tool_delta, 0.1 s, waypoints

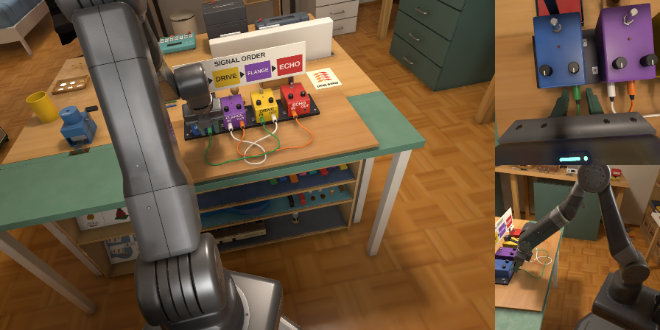R -193 574 755, -5 94 34, 99 0 14, 32. Camera 631, -9 70 71, 99 13 0

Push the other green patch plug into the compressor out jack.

R500500500501500498500
